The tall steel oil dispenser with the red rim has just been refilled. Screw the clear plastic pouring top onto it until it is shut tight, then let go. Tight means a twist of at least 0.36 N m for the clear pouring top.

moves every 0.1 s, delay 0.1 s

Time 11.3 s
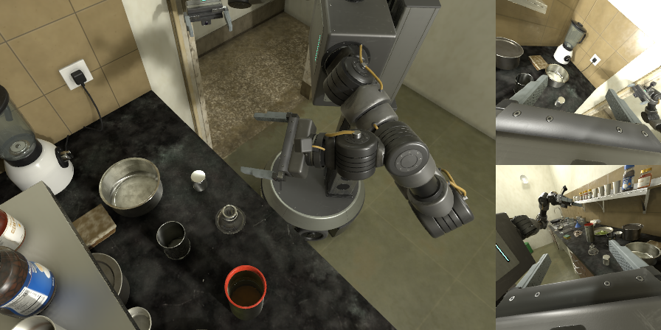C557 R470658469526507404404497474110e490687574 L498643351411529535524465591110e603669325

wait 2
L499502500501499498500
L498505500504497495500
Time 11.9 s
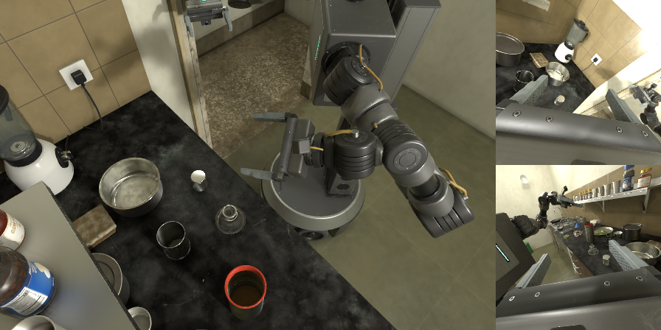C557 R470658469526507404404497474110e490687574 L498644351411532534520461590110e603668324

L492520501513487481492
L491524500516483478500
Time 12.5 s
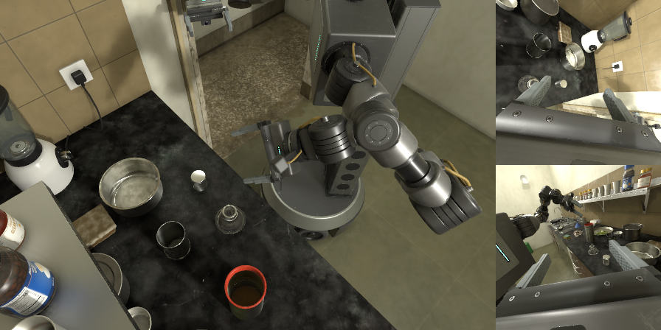C557 R470658469526507404404497474110e490687574 L492658351421559518470437572096e596653321

L491526500513473481497e474454498
L491527500513472483500
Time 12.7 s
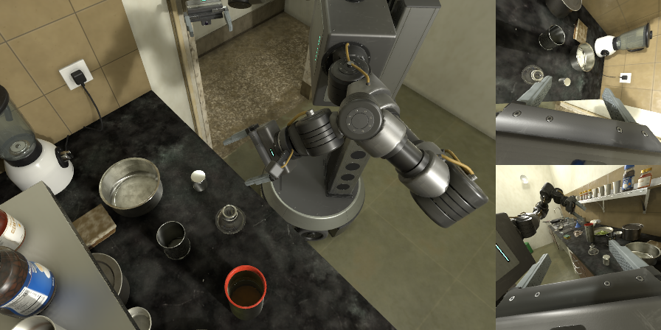C557 R470658469526507404404497474110e490687574 L491663351427568511450437559093e593643320

L491528500512471484497
L492530500511472485500
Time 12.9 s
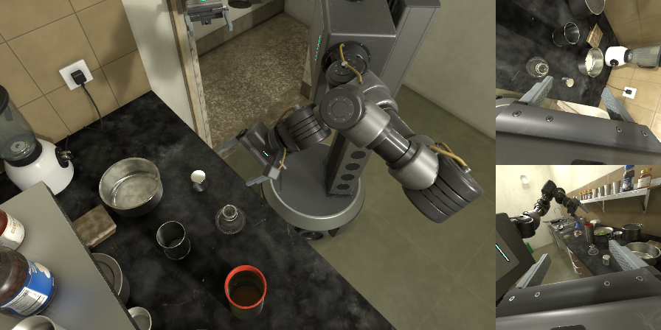C557 R470658470526507404404497474110e490687574 L489668351434575503433439542090e586636319

L494530500510475486500
L496530501510477486497e464486500
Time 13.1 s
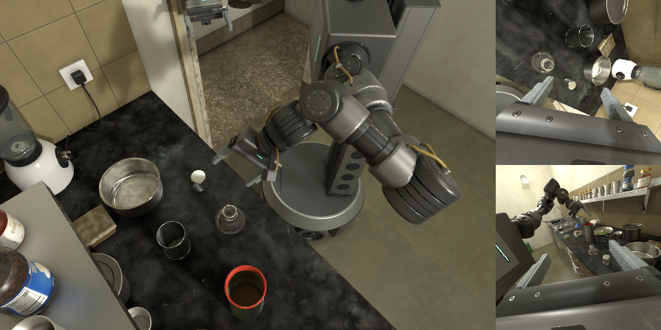C557 R470658469526507404404497474110e490687574 L487674351442581498421444524090e576633318

L498533501511477485500e475472506
L499536501511477484497e478462511
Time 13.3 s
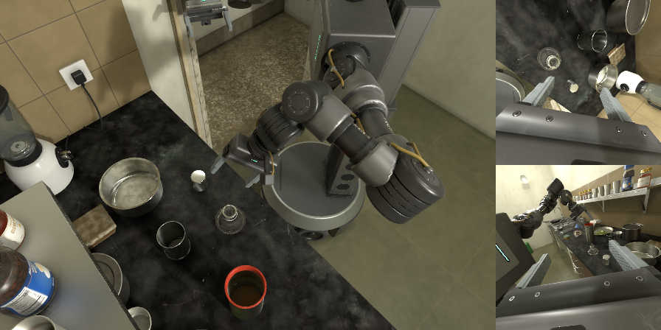C557 R470658469526507404404498474110e490687574 L486680351451587495413451507087e568632318

L499540502512476483500e472463514
L498544502512474482500e463466516
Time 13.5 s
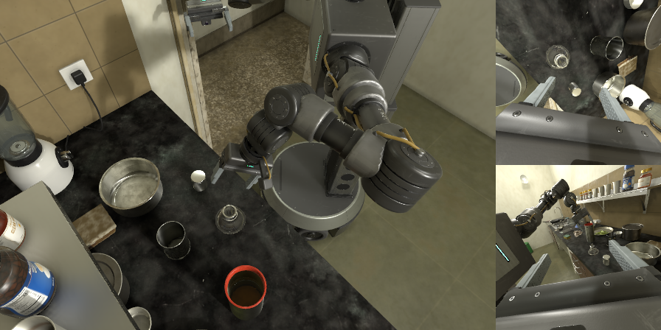C557 R470658469526507404404497474110e490687574 L486688352461592495409461489084e563624320

L498546502510472481500e453475515
L498544502508473481496e449487514
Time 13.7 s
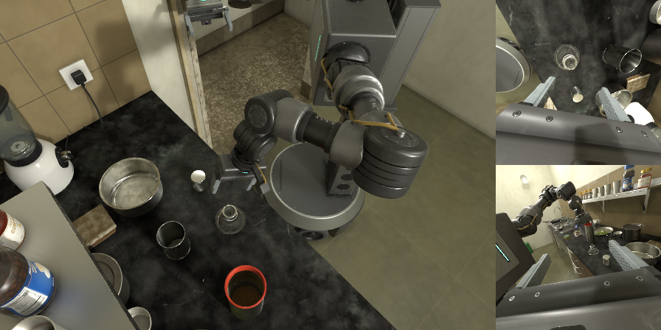C557 R470658469526507404404497474110e490687574 L486697352475597497408475469084e556617323

L499538502506476483500
L499531502504481486500
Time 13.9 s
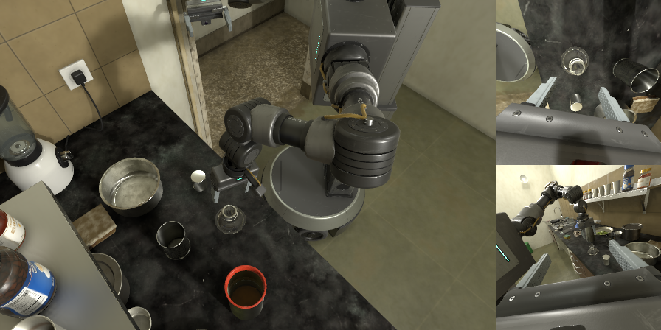C557 R470658469526507404404497474110e490687574 L485705353488599498413488451080e546614326

L500520501502487491500
L500511501501493495500
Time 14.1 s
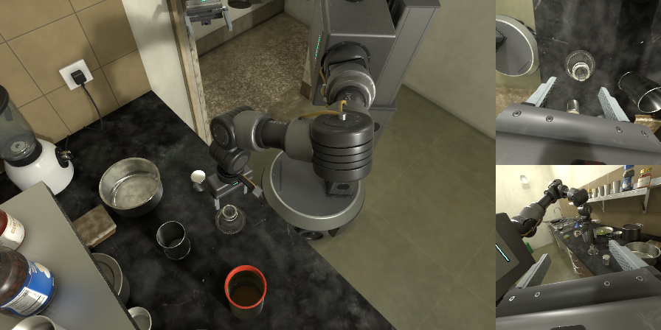C557 R470658469526507404404498474110e490687574 L485711353497600499419497441080e538614328

L501504500501497498500
hold
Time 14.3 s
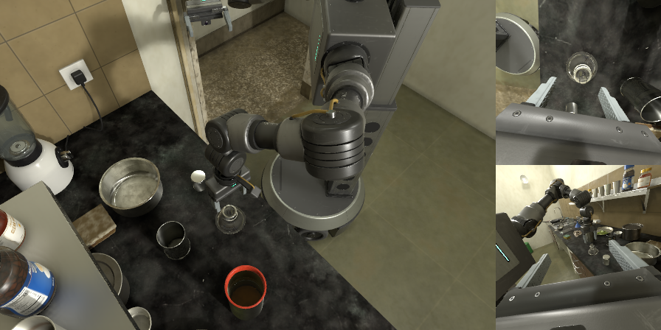C557 R470658469526507404404497474110e490687574 L485713353500600500422500438080e534614329

hold
hold
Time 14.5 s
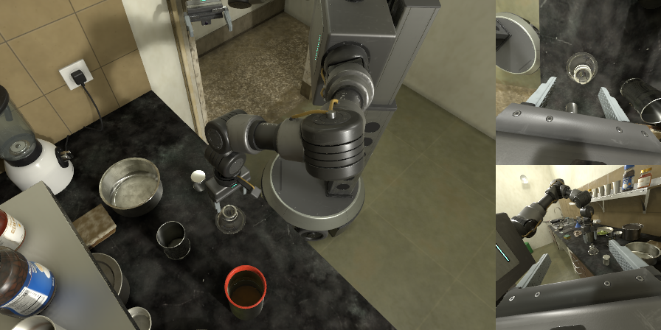C557 R470658469526507404404497474110e490687574 L485713353500600500422500437080e534614329

L500504500500500500497
L499509499500500500491
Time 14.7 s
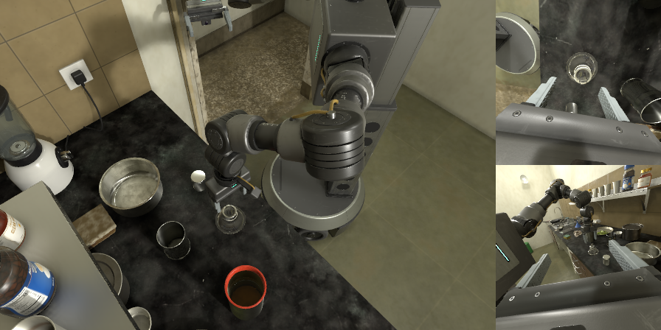C557 R470658469526507404404497474110e490687574 L485713353500600500422500437080e534614329

L498517497
L497523495500500500487
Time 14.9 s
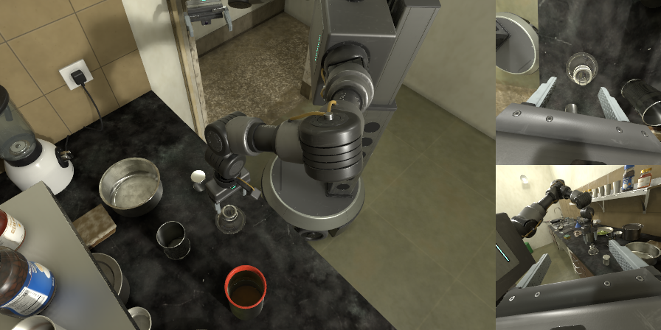C557 R470658470526507404404497474110e490687574 L485715353500600500422500437072e533615329

L498527495
L498526495500500501497
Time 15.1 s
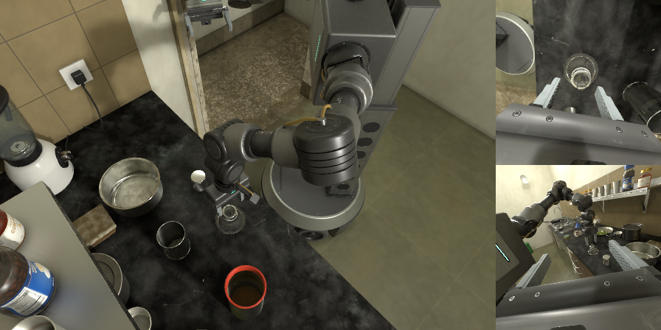C557 R470658469526507404404497474110e490687574 L484720351501600500422501437066e531617328

L499522497
L499518499
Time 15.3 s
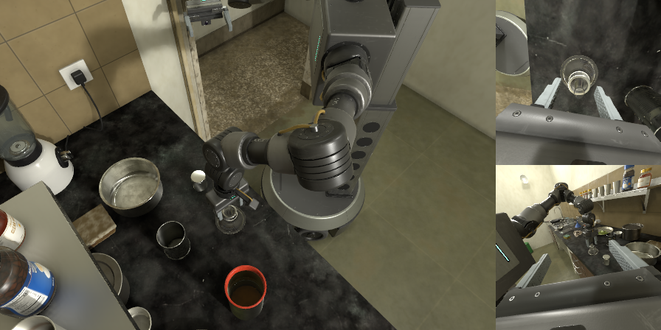C557 R470658469526507404404497474110e490687574 L484725351500600500422500437063e530620328

L499512500
L500508500500500500460
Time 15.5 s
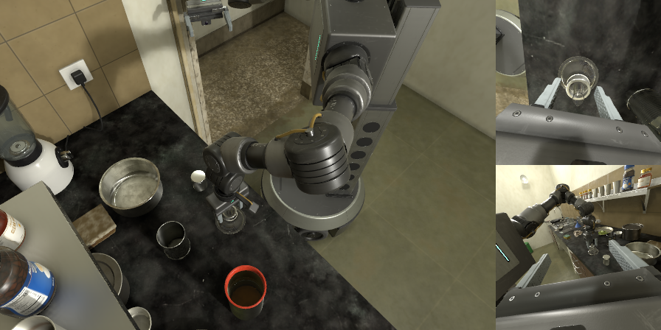C557 R470658469526507404404497474110e490687574 L484729350500600500422500437063e529622327

L500503500500500500460
L501501500500500500460
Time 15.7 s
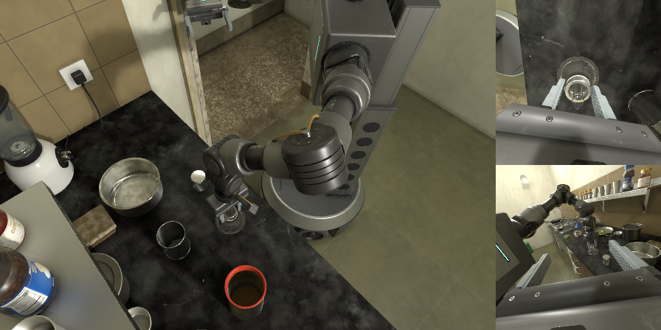C557 R470658469526507404404497474110e490687574 L484730350500600500422500437044e528623327

L500500500500500500490
L500500500500500500490
L500498500500500500490
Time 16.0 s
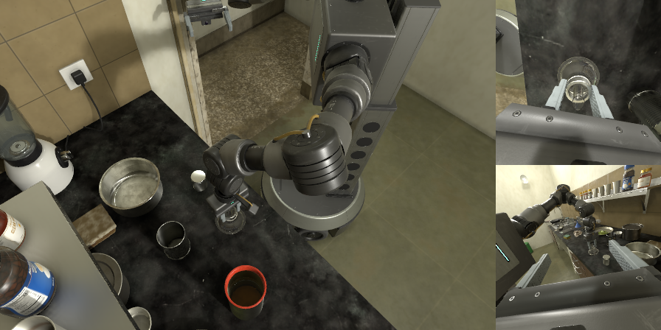C557 R470658469526507404404497474110e490687574 L484730350500600500422500437043e528624327

L500495500
L501487499500498500500
